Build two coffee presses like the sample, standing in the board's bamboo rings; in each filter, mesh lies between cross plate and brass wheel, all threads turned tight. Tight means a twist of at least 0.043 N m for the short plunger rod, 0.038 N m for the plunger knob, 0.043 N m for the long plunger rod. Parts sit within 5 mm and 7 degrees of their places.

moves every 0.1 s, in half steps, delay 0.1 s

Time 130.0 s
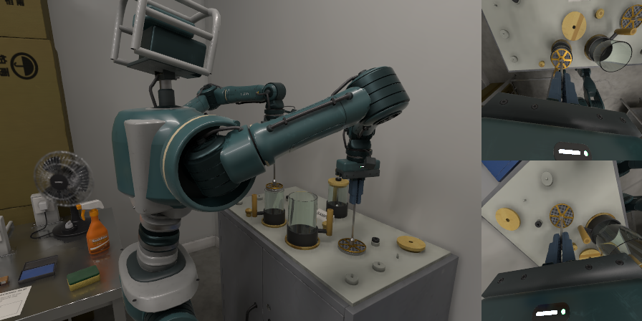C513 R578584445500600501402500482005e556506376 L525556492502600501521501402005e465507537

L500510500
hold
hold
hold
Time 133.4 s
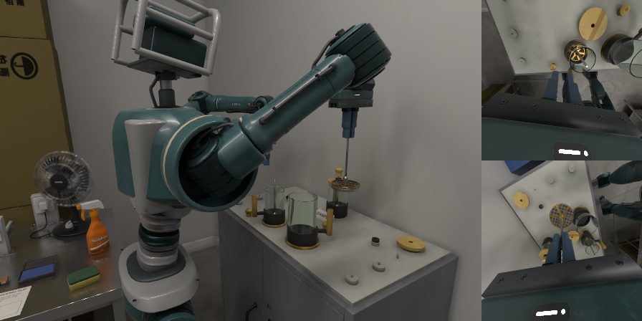C513 R567534449500600501410501456005e545487377 L518567505502600501521500402015e454513545

R406492535500432500500e489486519
R423500529500436500500e493492519
R445506519501444502500e500502514
R459524515501466502500
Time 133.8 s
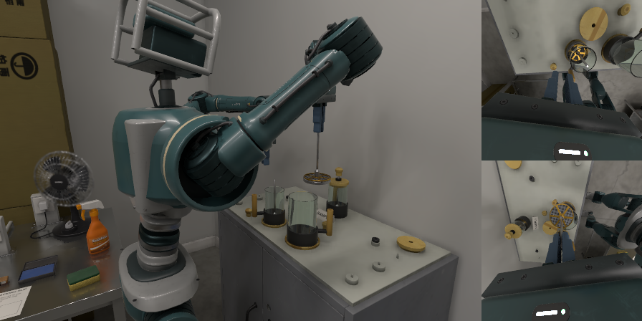C513 R549532456500600501442501419005e544486380 L517567505502600501521501402015e454513545

R465540513500488500500 L502500499
R477550508
R489552505
R497534499
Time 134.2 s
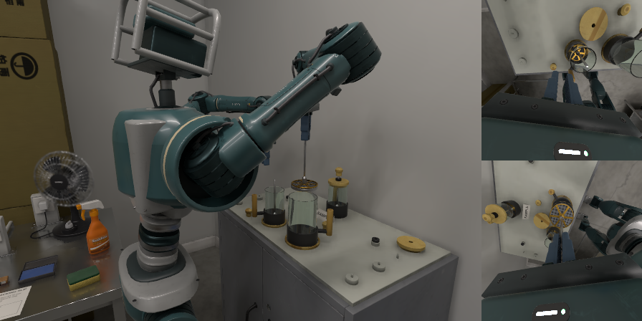C513 R542541458500600501450501413005e545488382 L518567505502600501521501402015e454513545

hold
hold
hold
hold
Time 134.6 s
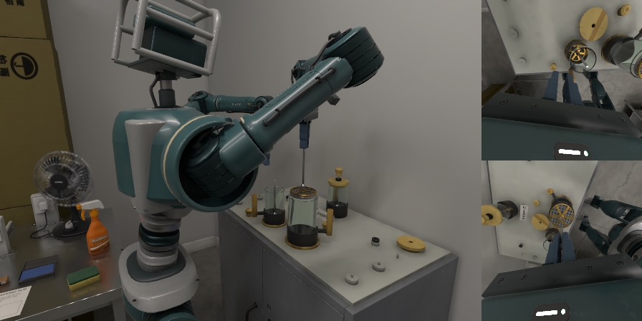C513 R542544458500600501450501413005e546489382 L518567505502600501521501402015e454513545

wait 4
L499500498
hold
hold
hold
R500502500
R500506500
hold
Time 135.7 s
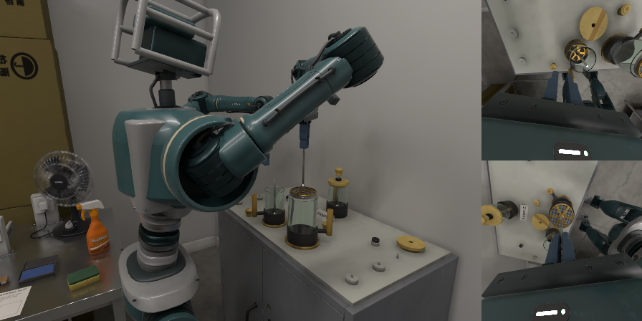C513 R542545458500600501450501413005e546489382 L518567505502600501521501402015e454513545

hold
hold
R500504500
R500510500
hold
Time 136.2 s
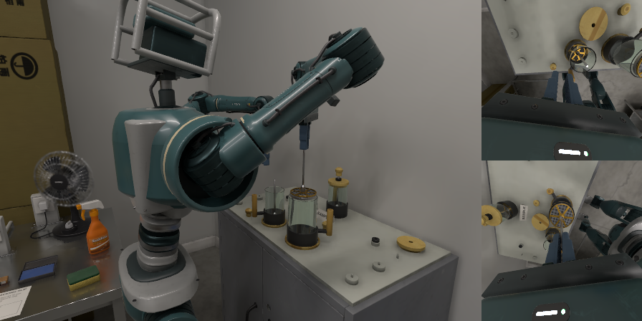C513 R542546458500600501450501413005e546489382 L518567505502600501521501402015e454513545

R500502500
hold
hold
R500526500
R500556500
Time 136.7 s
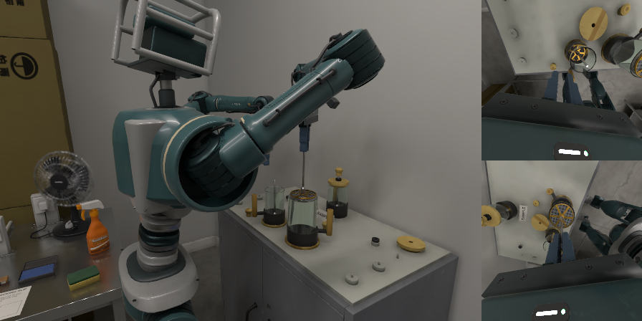C513 R542549458500600501450501413005e547490382 L518567505502600501521501402015e454513545

R500574500
R500576500
R499578498
R499578498
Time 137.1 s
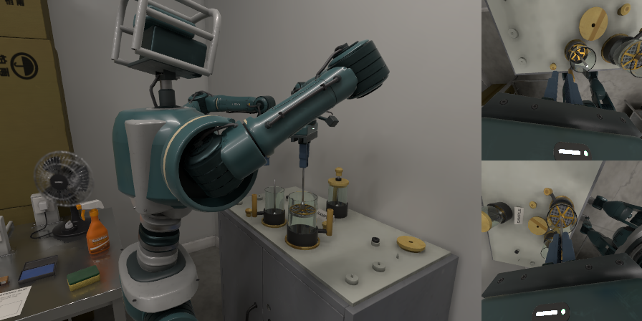C513 R542563458500600501450501413005e551496383 L518567505502600501521501402015e454513545

R500574500
R500566500e509522513
R500550500e505514511
R499530498
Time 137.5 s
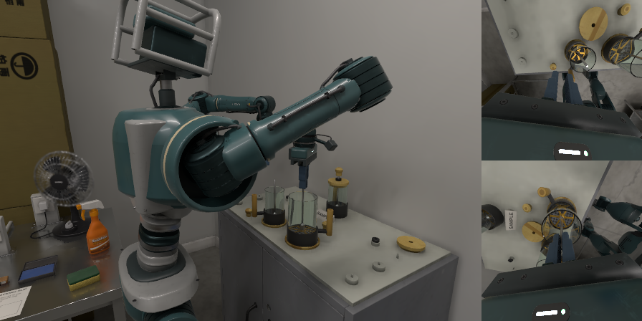C513 R542579458499600501450501413005e553501386 L518567505502600501521501402015e454513545

R499512498
R498504501500500500510
hold
R500500500
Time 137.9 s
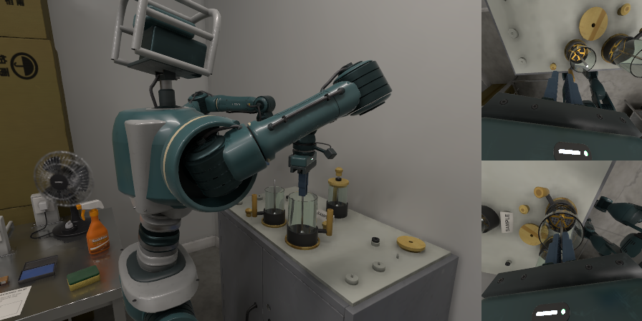C513 R542582458499600501450501413014e553502386 L518567505502600501521501402015e454513545

hold
hold
hold
R500468500
R500438500
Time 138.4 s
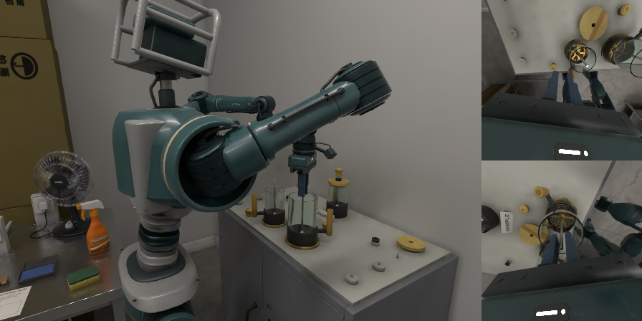C513 R542579458499600501450501413015e553501386 L518567505502600501521501402015e454513545

R503422501
R504426499 L500498500500500500540
R517450496 L504492499500500500540
R527478494501502502500 L513488494500498500540
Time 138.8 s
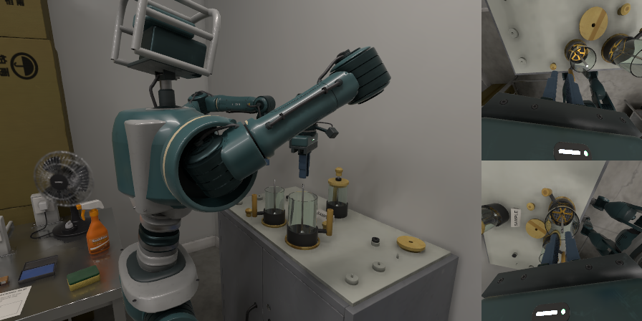C513 R543565458500600502450501413015e550496383 L518566505502600501521501402027e454513545

R538504492504516507500 L529502486501492502540
R545522492508534512540 L546524479501484502540
R563542490509542513540 L565544472498478501540
R579554489510544512540 L581556466499474498540
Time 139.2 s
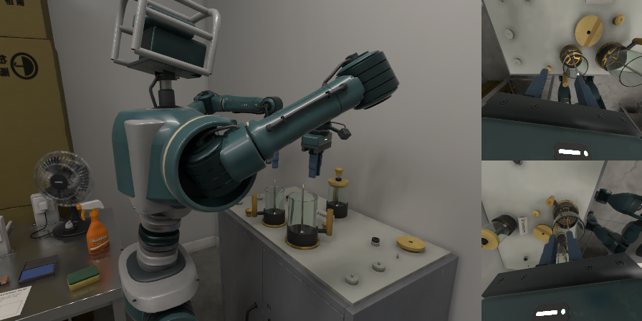C513 R554568456493600507433501425029e553501378 L527570501501600501531500405063e464514541

R588560488512546511540 L586562463499470498540
R589558487514546510540 L581566464500470500539e576524452
R589558487515546509540 L570578471500476500500
R589558487517546508540 L556588476499484498500
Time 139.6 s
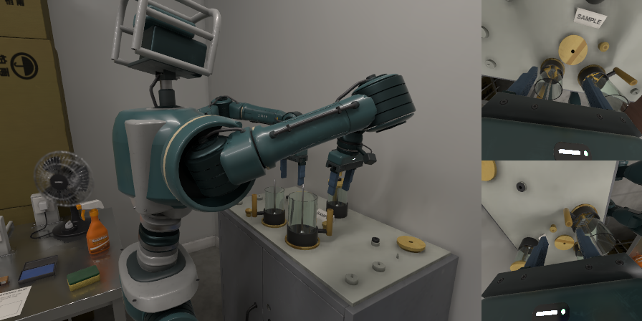C513 R573581453489597520412500453065e558511371 L544585493500600500550500413099e481520531

R592558488518544505535 L537600483
R592556488517544503500 L521604491
R592556488518546502500 L508590497
R593556489518546502500 L503566501
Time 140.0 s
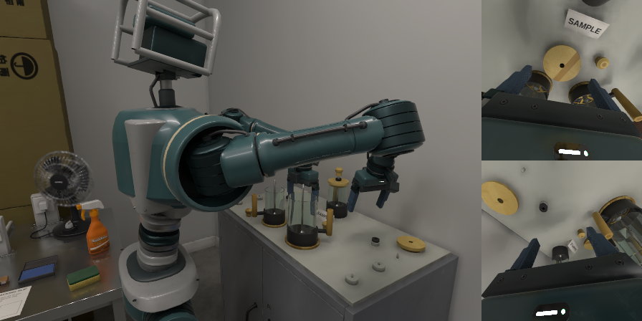C513 R593594451495593536401501485100e560522367 L550606491500600499553499415110e487532526

R592556488517546501500 L499536503
R592556488518544498500
R589552490517542496500
R582548490517540496500
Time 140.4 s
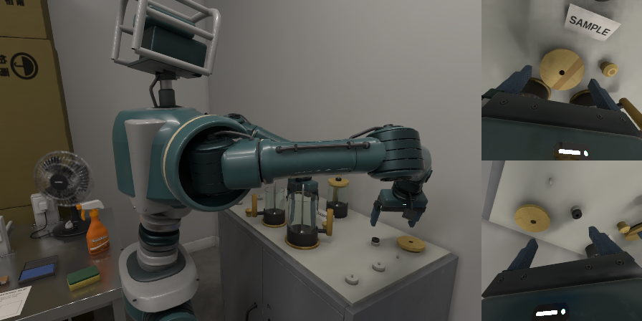C513 R613606447509588547402500518100e561533368 L550611491501600500553499415110e487534526

R562536493512530497500
R543524496507520496500
R522510500503510498500
hold
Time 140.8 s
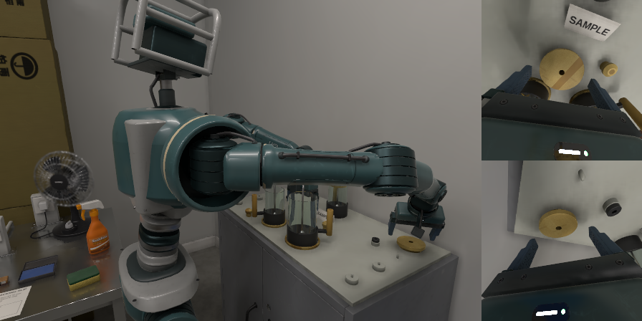C513 R623612446518585550406500534100e561538371 L550610491501600500553499415110e487534526

R500500500
hold
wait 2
R498518501502500499488 L499520498502498499496
R500536500502502499500 L499538498
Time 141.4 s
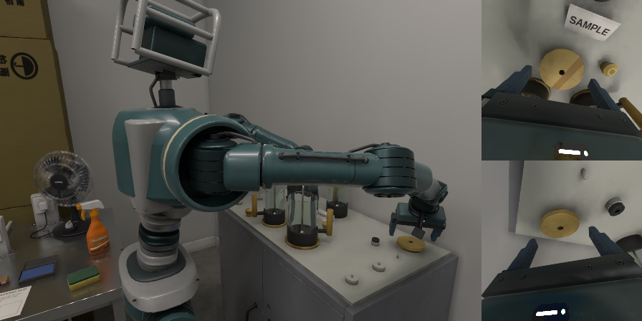C513 R623612446519584550406500534100e561539371 L550611491501600500553499415110e487535526

R500538500 L502540499
R501526502 L502528499
R500512500 L500514500
hold
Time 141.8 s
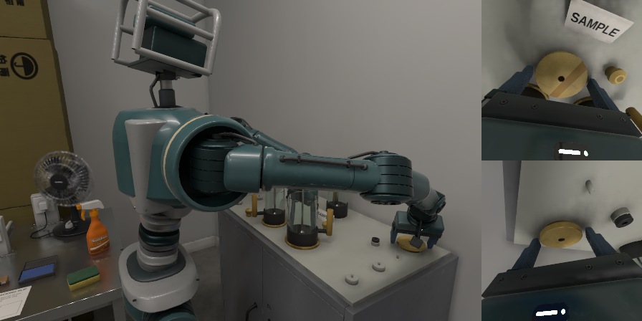C513 R623619446519584551406500535088e561543372 L550618491501600500554500416106e488538525

R500500500
R500500500499500498460 L500500500500500500460
R500500500499500498460 L500500500500500500460
R500500500500500500460 L500500500500500500460
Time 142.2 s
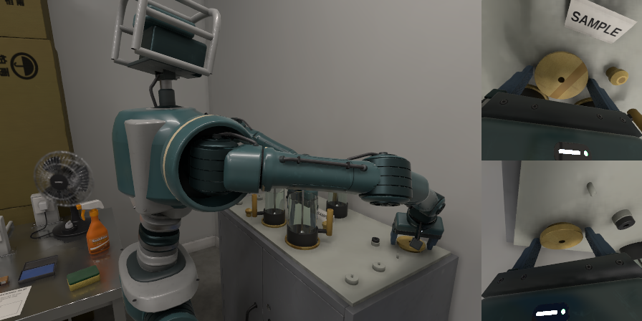C513 R623619446520584550406501535077e561543372 L550618491501600500554500416098e488538525

R500500500501500502460 L500500500500500500460
R500500500500500500490 L500500500500500500490
R500500500500500500490 L500500500500500500490
R500500500500500500490 L500500500500500500490
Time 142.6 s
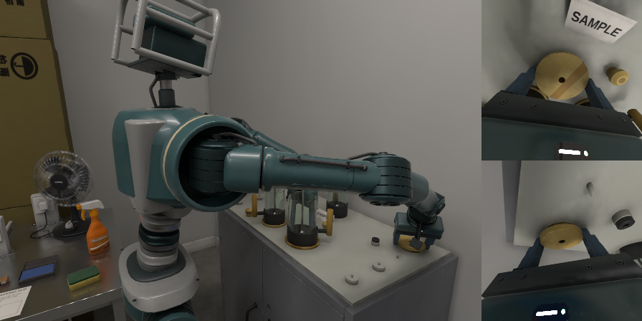C513 R623619446520584550406501535073e561543372 L550618491501600500554500416093e488538525

hold
hold
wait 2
L500470500
Re499500498 L500438500e494460509
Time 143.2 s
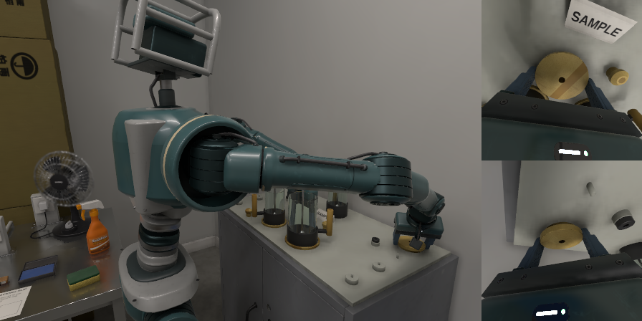C513 R623619446520584550406501535073e561543372 L550616491501600500554500416093e488537525

L500412500e493444507
L500400500
L500392500
L498392497
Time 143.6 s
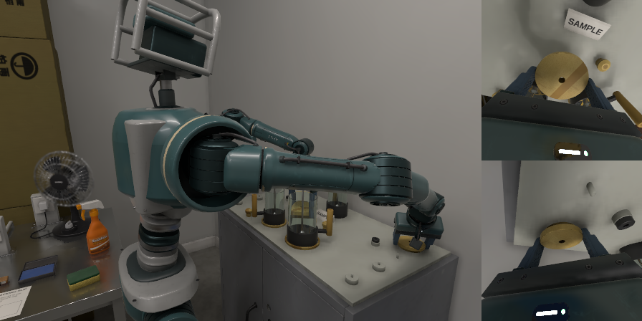C513 R623619446520584551406501535073e561543372 L550598491502600500553500416093e486525527

L497394485
L495398470
L490408452
L487418437
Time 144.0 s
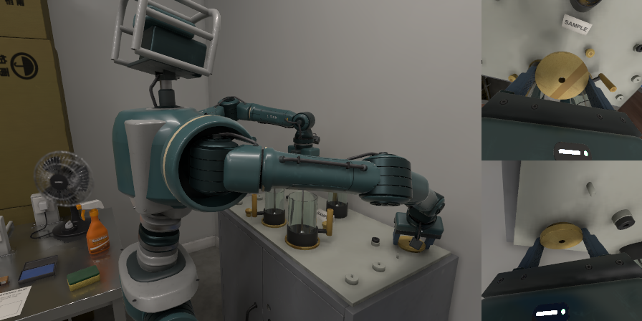C513 R623619446520584550406501535073e561543372 L549576486502600501553500415093e485515525

L487430422
L485442414e516460459
L485456414e516466459
L485468422e517474460
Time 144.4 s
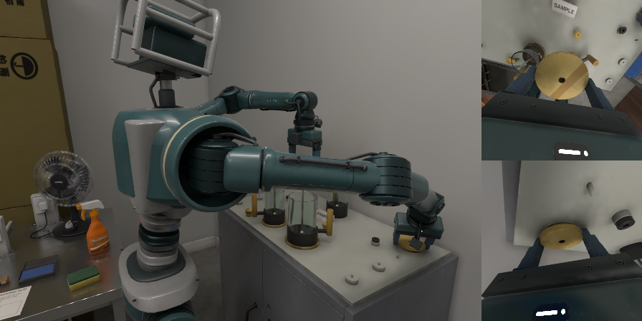C513 R623619446520584550406501535073e561543372 L545561469501600501553500415093e488506516

L489494440
L493518459
L496540479
L497548492
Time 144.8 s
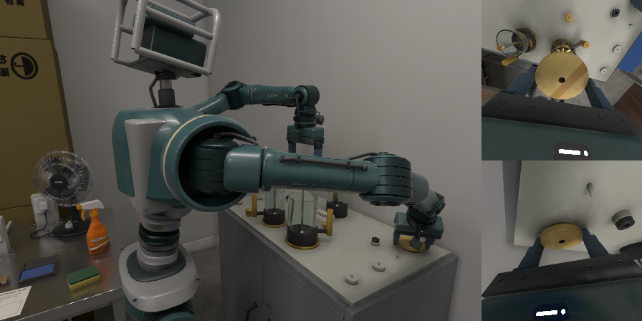C513 R623619446520584550406501535073e561543372 L543561457501600501553500415093e491506512

L499534498
hold
hold
L500500500
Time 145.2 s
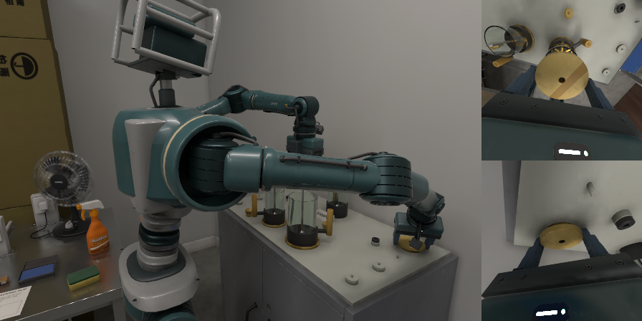C513 R623619446520584550406501535073e561543372 L543567457501600500553500415093e492509512

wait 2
L500512500
L500526500
L501538502
L501544502
